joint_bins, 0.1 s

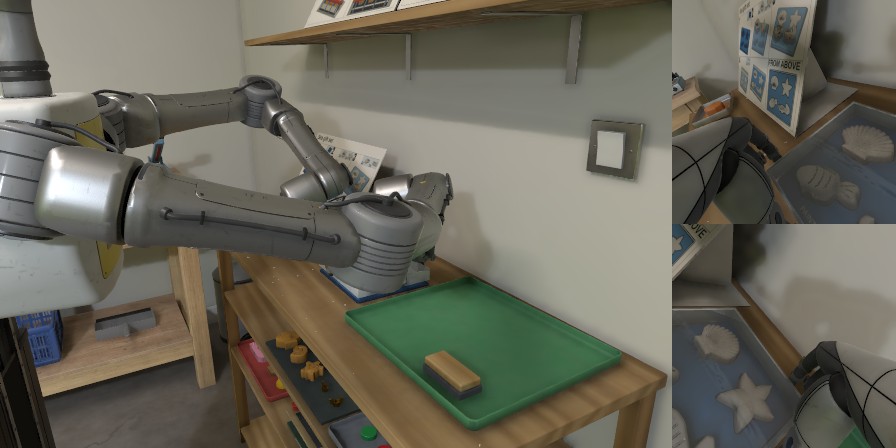R joints 71 23 -65 68 -121 52 -154, 699 102 35, -1 5 -100, 82 58 3, 50, tips 11 6 134, 15 98 135, 7 47 78, -11 43 69. L joints 86 48 -99 110 -117 98 -10, 545 224 38, 24 -1 -97, -12 -99 -2, 49, tips 11 -7 134, 16 -96 135, 7 -47 78, -11 -43 69. Torso joints 732. Base. Camera 252 -810 480, 28 91 -31, 95 -30 -4

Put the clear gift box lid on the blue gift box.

128 128 128 127 128 127 128 117 128 128 128 128 128 128 128 128 128 128 128 128 127 128 128 128 127 128 128 119 128 128 128 128 128 128 128 128 128 128 128 128 128 128 128 128
